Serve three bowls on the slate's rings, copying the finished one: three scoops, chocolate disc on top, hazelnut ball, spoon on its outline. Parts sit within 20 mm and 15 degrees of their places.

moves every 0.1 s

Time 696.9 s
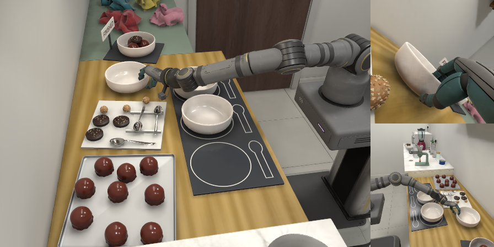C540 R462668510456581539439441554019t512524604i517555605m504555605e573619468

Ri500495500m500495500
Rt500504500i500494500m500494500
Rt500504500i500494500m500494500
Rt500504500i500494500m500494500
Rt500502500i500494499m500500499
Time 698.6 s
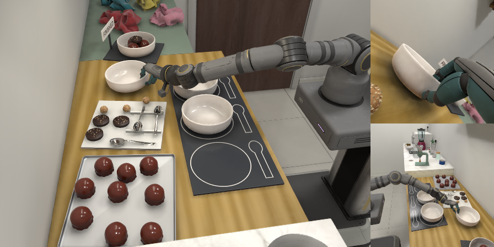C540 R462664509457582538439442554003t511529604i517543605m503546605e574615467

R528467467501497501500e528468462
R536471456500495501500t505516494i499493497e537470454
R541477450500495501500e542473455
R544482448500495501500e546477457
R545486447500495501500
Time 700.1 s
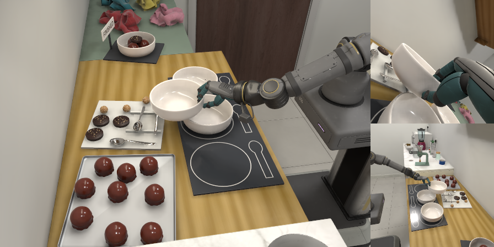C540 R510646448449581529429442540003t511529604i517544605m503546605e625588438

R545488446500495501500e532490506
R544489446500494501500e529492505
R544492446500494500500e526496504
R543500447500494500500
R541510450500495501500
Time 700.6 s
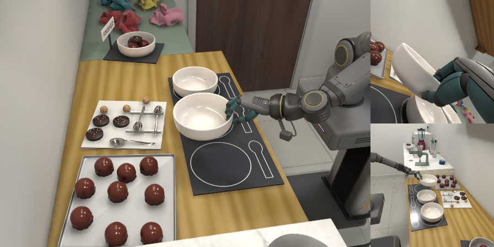C540 R528642426447581524426442534003t511529604i517544605m503546605e637585441

R535523458500496501500
R526534469500497501500
R516540481e507525482
R508540490e504526482
R504536496500499501500
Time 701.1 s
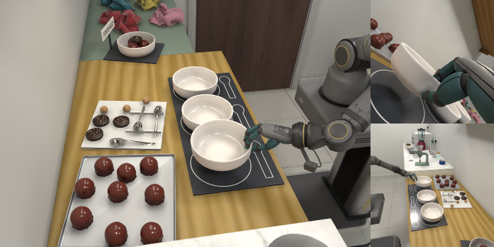C540 R541655410446581522425442531003t511529604i517544605m503546605e641593435

R501531499
R500524501
R500518501t506517493
hold
hold
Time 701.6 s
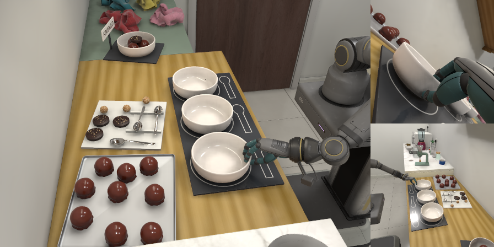C540 R541665410446581521425442530003t512530604i517544605m503546605e641599431

R500500501
hold
hold
R500500501t502509498i500497499m500497499
Rt499500500i500499500m500501500
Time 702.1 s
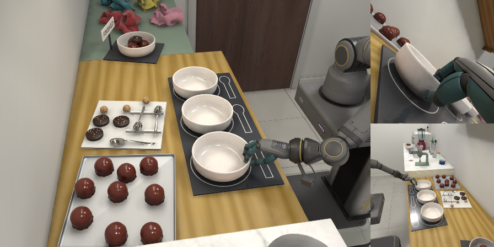C540 R541666410446581521425442530003t513529604i517544605m503546605e641599431

Rt500499500i500501500
Rt500499500i500502500m500502500
Rt501499500i500502500m500502500
Rt501498500i500503500m500503500
R499499501t501491500i500511500m500510500
Rt500491500i500512500m500510500
Rt500494500
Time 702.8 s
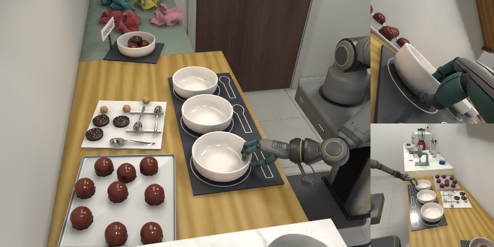C540 R541666410445581521425441530017t513523604i517551605m503553605e641599431

Rt500499500i501505500
hold
hold
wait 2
R500492500
R500482500
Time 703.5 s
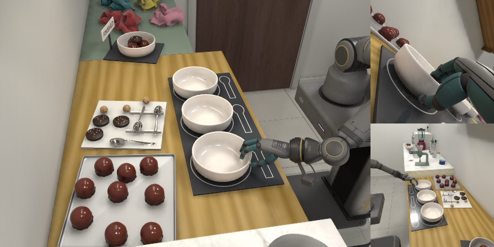C540 R541665410445581521425441530026t513520604i518559605m503559606e641599431

R499468501e502482511
R496459502500498499500e502476515
R489460504499492496500e500471519
R482467506498486493500
R475478508498481491500
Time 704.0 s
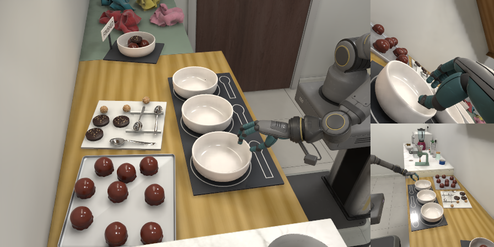C540 R537651411447584515420445523026t513520604i518559605m503559606e641589438

R471485509498479490500
R468491510498478490500
R467495511499478489500
R467499511499478489500
R466501511500478489500
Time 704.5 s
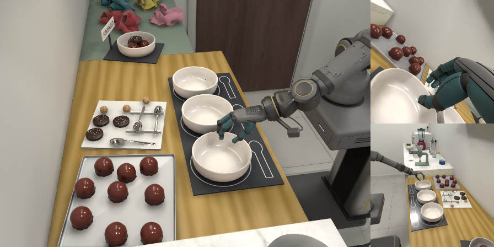C540 R526648414457590500410457500026t513520604i518559605m503559606e633580445

R466503511501478489500
R467505511501479489500
R471504509501481491500
R475502508501484493500
R478499506501485494500
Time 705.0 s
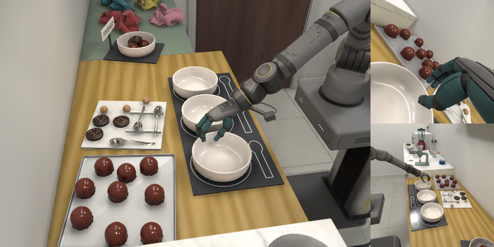C540 R514651417472596492408471473026t513520604i518559605m503559606e612575459

R478499506502486495500
R477498506502486495500
R477498506502485494500
R478499506502486494500
R480497507501487495500
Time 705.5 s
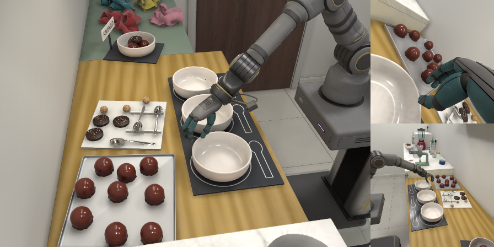C540 R505652419483598492414481452026t513520604i518559605m503559606e593578479

R486497505500491497500
hold
hold
hold
hold
hold
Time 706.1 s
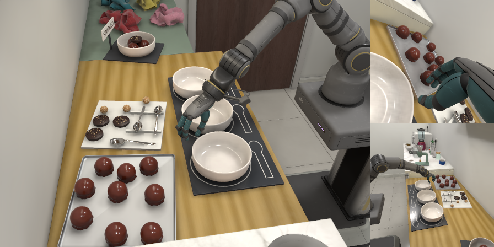C540 R502651420485598491417482447026t513520604i518559605m503559606e587582486

B503505500
R500499501 B507515500
B513526500
B519536501
B524545501
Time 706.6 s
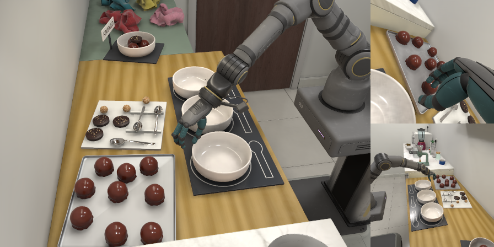C540 R499651410485598490417482447026t513520604i518559605m503559606e584582476

R499501499 B527551500
B529555500
B529557501
B529557501
B528553500
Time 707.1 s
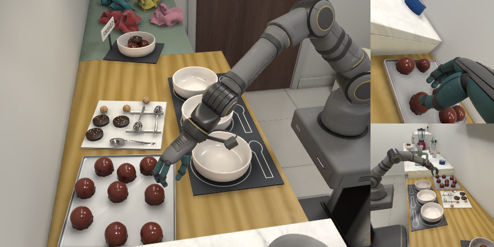C540 R488651378485598491417482447026t513520604i518559605m503559606e573582444

B526548500
B522541500
B517533501
B511522501
B505511500
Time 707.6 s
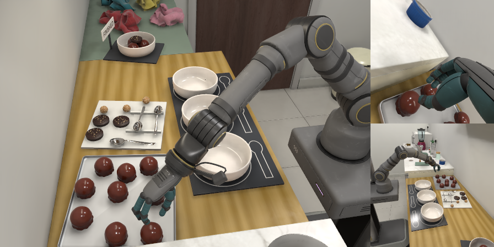C540 R480651355485598491417483447026t513520604i518559605m503559606e565582422

hold
hold
hold
hold
R500501501499503498500t500496500i500504500m500504500
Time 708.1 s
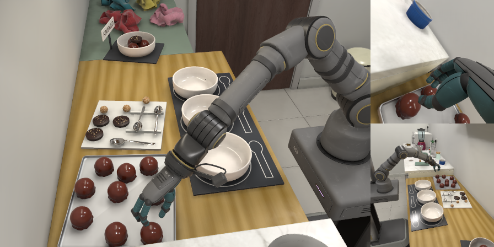C540 R480651355485598491417482447026t513520604i518559605m503559606e565582422

R499503501498507497500t500491500i500509500m500509500
R499505501497513494500t500485500i500514500m500514500e500501491
R499507501496517493500t500486500i500513500m500513500e500501488
R499509501495520492500t500491500
R499509501495521492500
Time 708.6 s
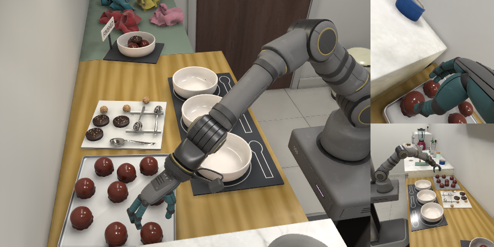C540 R480654355491599488408487463057t513505605i518574605m503574606e565582418

R499509501494522491500
R499509501493522492500
R499510501493521492500
R499509502493520493500
R499508502493518495500
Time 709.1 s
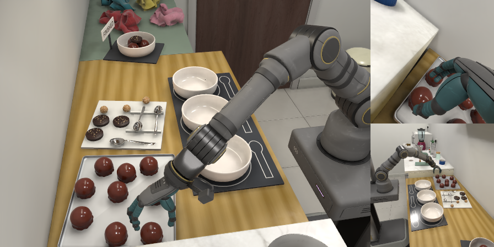C540 R480658355498598481400496494059t513503604i518575605m503575606e565584413

R500506502495514496500
R500504501497509498500
hold
hold
hold
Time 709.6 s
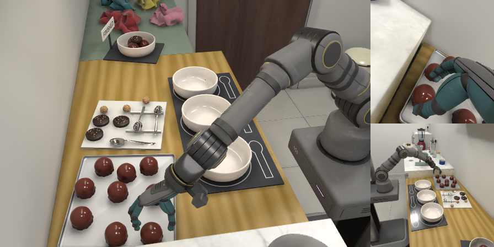C540 R480659356498597476400500507059t513503604i518575605m503575606e566584411

hold
R497506503
R495513505
R493519506499500500500
R494521506
R496519504
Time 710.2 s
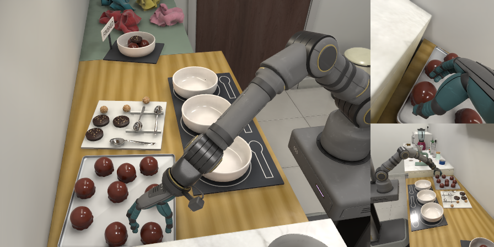C540 R478665357498597476400500507059t513503604i518575605m503575606e563587411

R498515502t500503500i500497500m500497500
R499510501t500506500i500494500m500495500
R500505501
Rt500505500i500494500m500495500
Rt500504500i500495500m500495500
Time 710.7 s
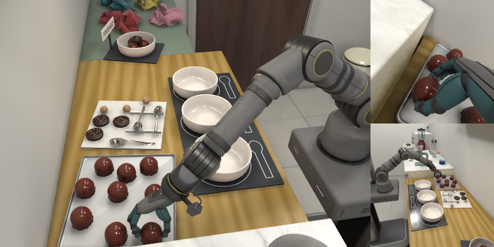C540 R478669357498597476400500507049t513508604i518570605m503571606e562588410

Rt500504500i500495500m500495500
Rt500499500i499500500m500495500
Rt500501500i500499500m500499500
Rt500505500i500497500
Rt500509499i500495499m500499499
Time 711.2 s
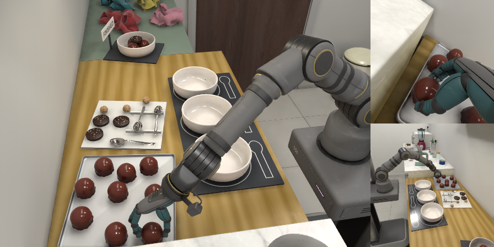C540 R478669357498597475400500507045t513509605i518567605m503567606e562588410

hold
Rm500497499
Ri500495500
R501496502
R502490505500501499500
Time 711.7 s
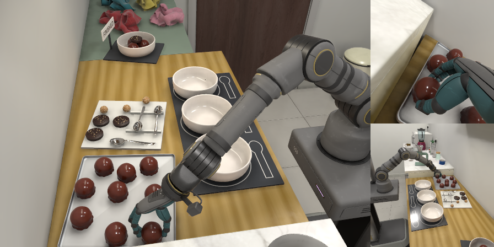C540 R478668358498597476400500507042t513511604i518566605m503566605e562588410

R506484511500505499500e512486502
R512481519500510500500
R518480528500515500500
R523480536500520500500
R526481541500523500500
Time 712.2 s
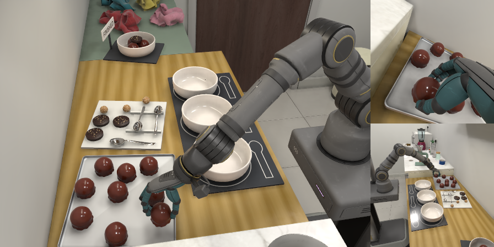C540 R484661367494597476403500525042t513511604i518566605m503566605e570580410

R528482543500524500500
R529483544500524499500
R529484545500524499500
R529484545501524499500
R529484545501524500500
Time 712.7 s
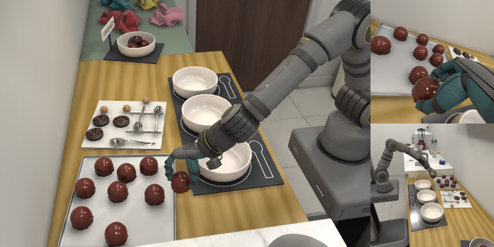C540 R496654385486597479417500556042t513511604i518566605m503566605e584570413

R529485545501525499500
R529486545501525499500
R529490545500525499500
R529496545501524499500
R527506543501523500500
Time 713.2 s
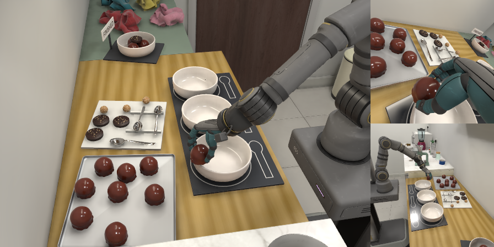C540 R508650403480597485441501581042t513511604i518566605m503566605e595565418

R524519538501520500500
R518530528500515500500
R511537517500509499500
R505537509t501506500i499496500
R502530503
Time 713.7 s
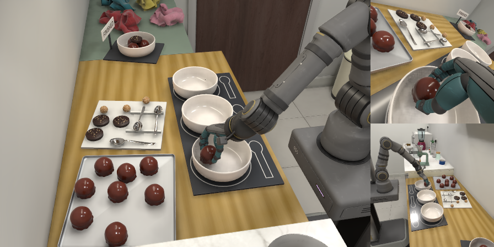C540 R514663413479597489455501590042t513511604i518566605m503566605e593566418

R501521501
R500511500
R499505500t500503500i500498500m500499500
R499502501t499500500i501500500m501500500
R499501501t500499500i500501500m500501500
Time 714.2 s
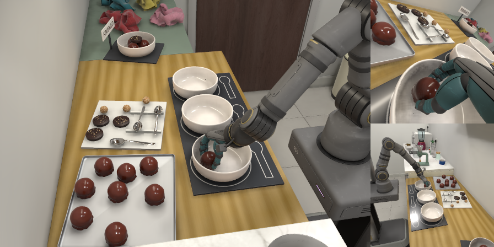C540 R514667413479597489455501589043t513510605i518567606m504566605e590567416

Rt500498500i500502500m500502500
Rt500498500i500503500m500503500
Rt500497500i500503500m500503500
Rt500496500i500504500m500504500
Rt500498500
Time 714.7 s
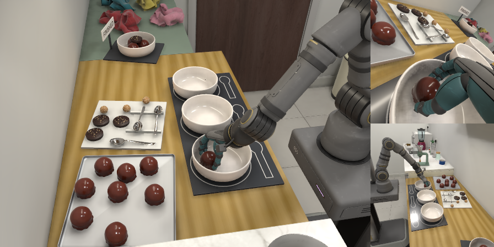C540 R514667413479597489455501590050t513507605i518570606m504570605e590567416

hold
Rm500501500
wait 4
R500492500
R499483500
R496471497501499500500
R490465494502497498500
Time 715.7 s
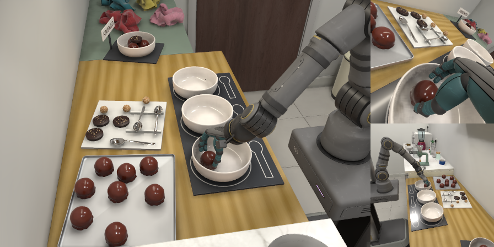C540 R514664413479597489455500590053t512506605i518572606m503572605e592566418

R482469487505492495500
R474476482509487493500t500497500i500503500m500503500
R469487477511484492500
R466494474513483492500m500503500
R465501473513482492500
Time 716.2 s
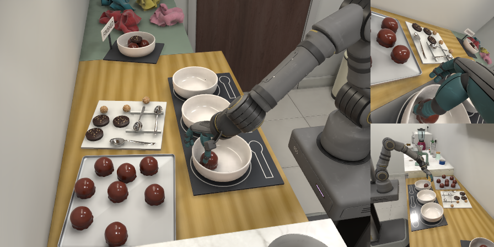C540 R504653405489599498441495580058t512504605i518575606m503574605e588568415

R465504473514482492500
R466507474514482493500
R466508474514482494500e472524479
R467509475514482496500
R468509475514483497500
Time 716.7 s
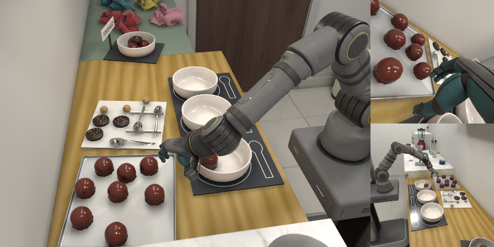C540 R490656395498599517421488561059t512504605i518575606m503575605e575577408

R473507479512485498500
R479506483510488498500
R487503490
hold
hold
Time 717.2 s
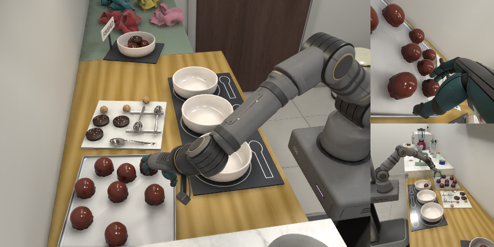C540 R482658389497596529413483546059t512504605i518575606m503575605e569585403

hold
hold
R496506497
R492513492
R490521489500499501500
R490525489
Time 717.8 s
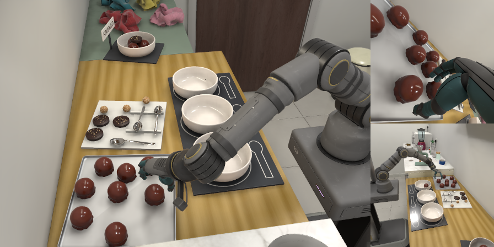C540 R480662387497596529413483546059t512504605i518575606m503575605e566588401

R493523493
R496519496t500503500i500499500m500497500
R498512499t500505500i500496500m500495500
Rm500495500
Rt500505500i500496500m500495500
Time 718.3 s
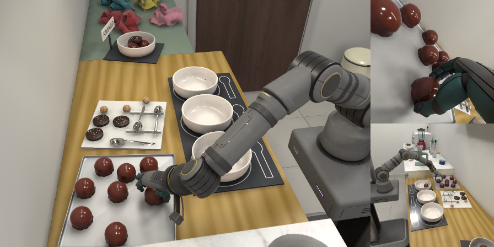C540 R478669385496596529413482545052t513507605i518572606m503571605e564593399

Rt500504500i500496500m500495500
Rt500504500i500496500m500495500
Rt500504500i500496500m500495500
Rt500499500i500495500m500501500
Rt500499500i500500499m500499500
